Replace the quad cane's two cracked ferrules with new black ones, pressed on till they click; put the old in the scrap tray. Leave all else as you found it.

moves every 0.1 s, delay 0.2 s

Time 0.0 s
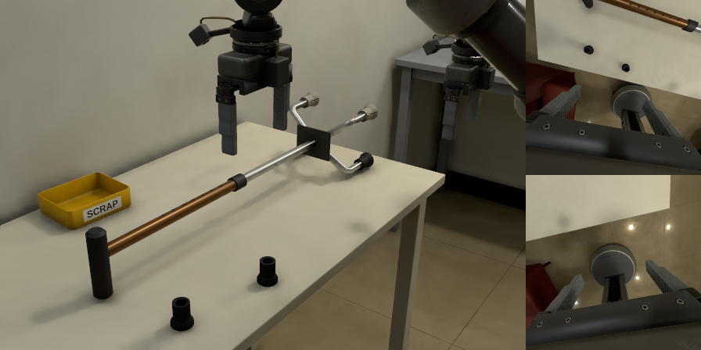C525 R591606531500600500560500580110e630509573 L494584460500600500559500581110e529510408

hold
R500498500 L500498500
R500493500e500493500 L500493500e500493500
R500486500e500485500 L500485500e500485500
R501479500e500479500 L501478500e500479500
R501474500e502476500 L501474500e501476501
R500471500e503475500 L500472500e502475501
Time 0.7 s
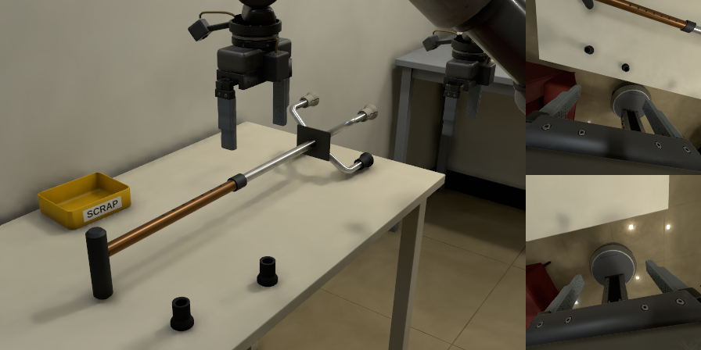C525 R590603531500600500560500580110e631507573 L494581461500600500559500581110e529507408

R500474500e502476500 L500475500e501476501
R500478500e500478500 L500477500e500477500
R500479500e499478500 L500479500e500478500
R500478500e499478500 L500478500e500478500
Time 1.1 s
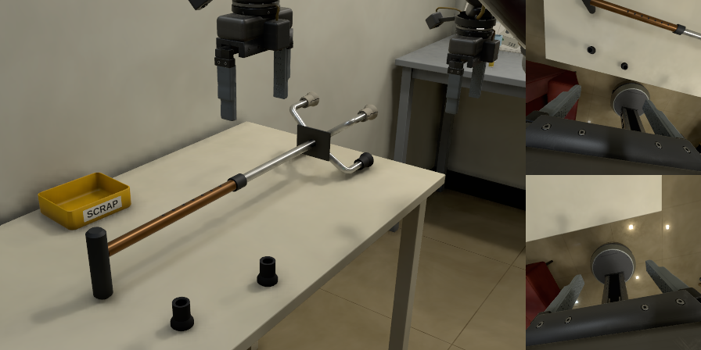C525 R591593531500600500560500580110e632497573 L494571460500600500559500581110e530498408

R500477500e500477500 L500477500e500478500
R501478500e500478500 L501478500e500478500
R500478500e500478500 L501478500e500478500
R500478500e500478500 L500478500e500478500
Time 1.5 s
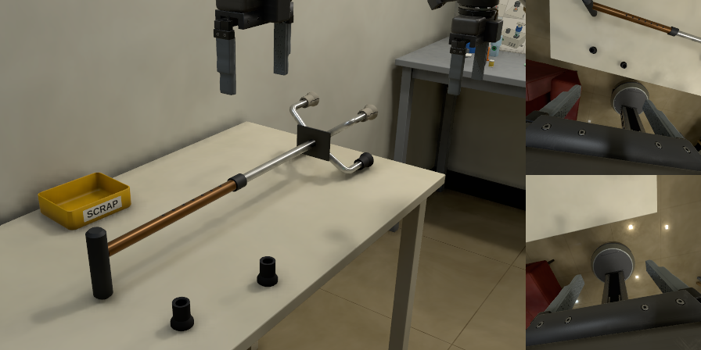C525 R591584531500600500560500580110e631488573 L494562460500600500559500581110e530489408

R500479500e499478500 L500478500e500478500
R500481500e498479500 L500481500e499479499
R500486500e496483501 L500486500e497483498
R500492500e497490501 L500493500e497490499
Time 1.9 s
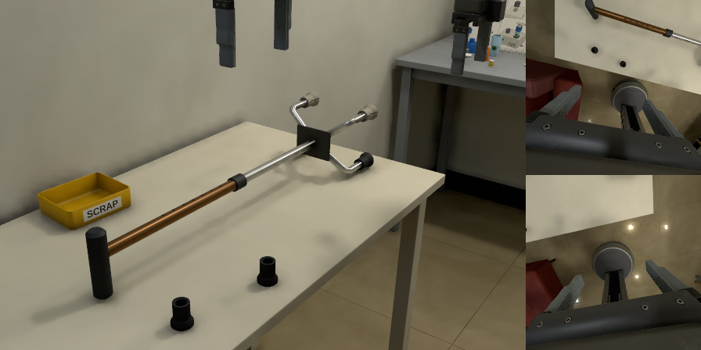C525 R591575531500600500560500580110e632479573 L494553461500600500559500581110e530480408

hold
hold
hold
hold
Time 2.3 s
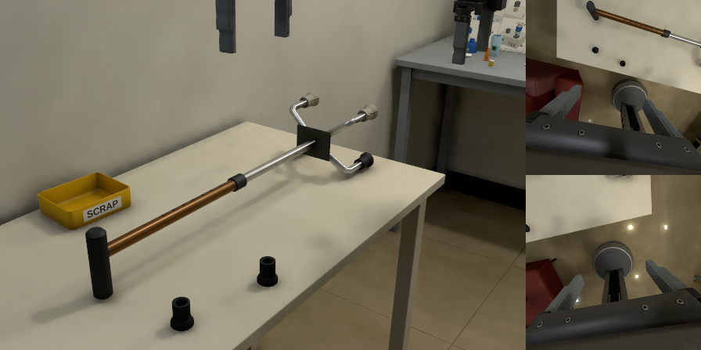C525 R591571531500600500560500580110e630474573 L494549460500600500559500581110e529475408

hold
B502500499
B511500494
B526500485
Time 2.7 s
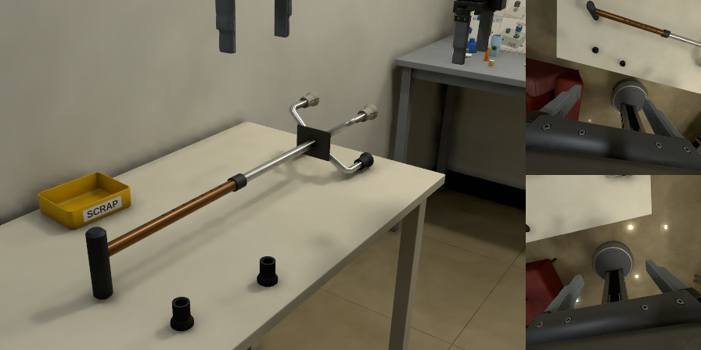C525 R591571531500600500560500580110e630475573 L494549460500600500559500581110e529475408

B540499477
R496503505 B551499471
L495503507 B556498469
B559498468
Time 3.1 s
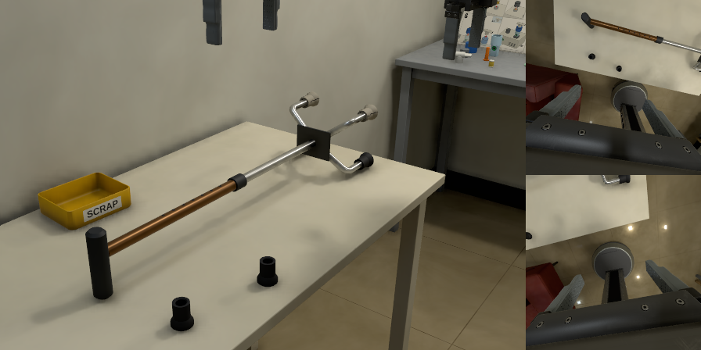C525 R587570538499600500563500578110e627474580 L488549471499600501562500578110e519475419

B555498470
B547499475
L503498497 B536499480
L502498496 B522500488
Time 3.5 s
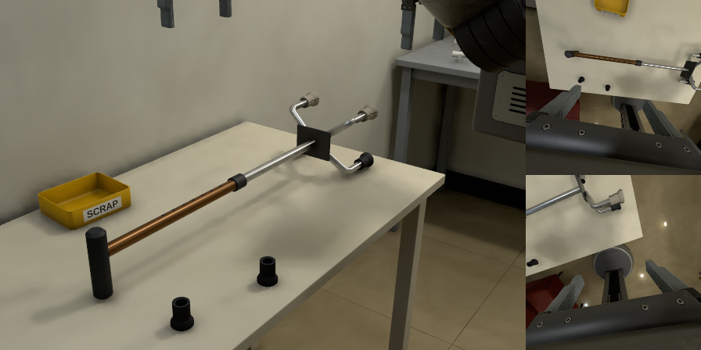C525 R575572561500600499570500572110e620475597 L469550505500600500569500572110e497475447

hold
hold
hold
hold
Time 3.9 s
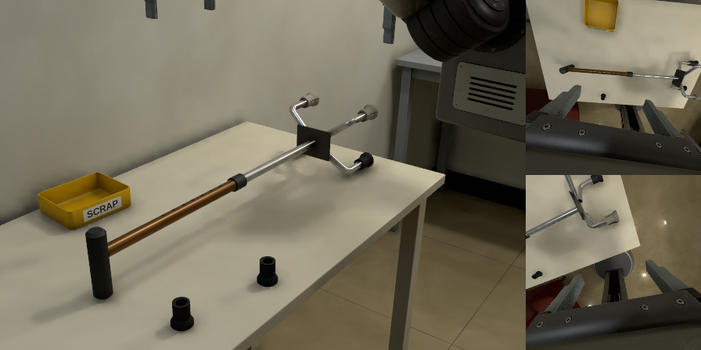C525 R570572572500600499573500569110e617475605 L463550519500600499572500569110e489475460

hold
hold
R499500501
hold
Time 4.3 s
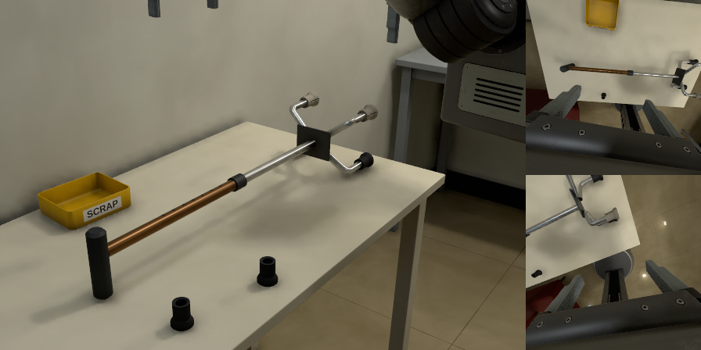C525 R571571570500600500573500569110e617474605 L464549517500600500572500569110e489475459

hold
hold
hold
hold
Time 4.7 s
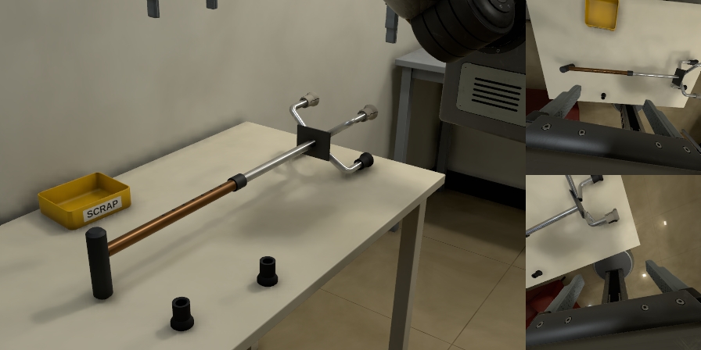C525 R571571570500600500573500569110e617474605 L464549517500600500572500569110e489475460

L500500499
L499498496501502500500
L497497492502504499500
L496496489504506499500
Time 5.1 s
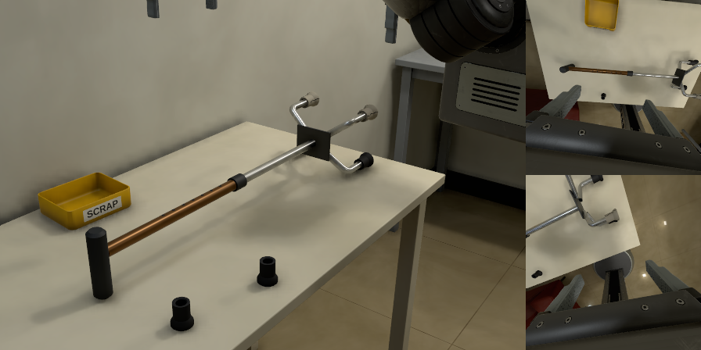C525 R571571570500600500573500569110e617474605 L464549517500600500572500569110e489475460

L495496486505508499500
L494496483506510499500
L494496480507512499500
L494496478508514499500
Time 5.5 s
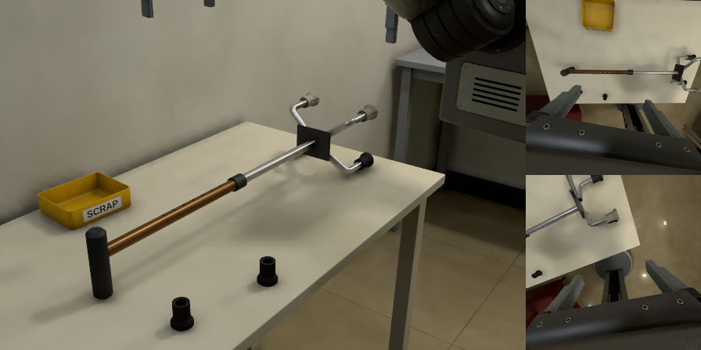C525 R571571570500600500573500569110e617474605 L462548513501600505577496563110e488475453

L494497477510517500500
L495499476511519500500
L496500475513521501500
L499502475515523501500e502520453
